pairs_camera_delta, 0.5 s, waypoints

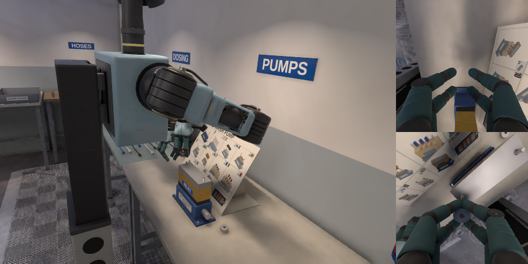R -60 83 974, -5 95 32, -19 31 -93, 0, tips 19 -6 130, 19 7 131, -19 10 130, -19 -11 131. L -129 112 1112, -5 94 32, 87 -11 47, 19, tips 18 18 131, 19 -17 130, -19 -17 130, -19 17 130. Base. Camera 1410, 5 -94 -32

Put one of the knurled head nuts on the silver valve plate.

R: position x=-2 y=+2 z=-1 rotation rx=+0.3 ry=-0.2 rz=+0.1 thumb thumb_x=+0 thumb_y=+4 thumb_z=-2 index index_x=+0 index_y=-7 index_z=-3 middle middle_x=+0 middle_y=-7 middle_z=-3 ring ring_x=+0 ring_y=+8 ring_z=-4 | L: position x=+1 y=+0 z=-1 rotation rx=+0.0 ry=-0.3 rz=+0.1 grip=+2 thumb thumb_x=+0 thumb_y=+1 thumb_z=+0 index index_x=+0 index_y=-2 index_z=+0 middle middle_x=+0 middle_y=-2 middle_z=+0 ring ring_x=+0 ring_y=+2 ring_z=+0 | base forward=+0 left=+0 turn_left=+0.0
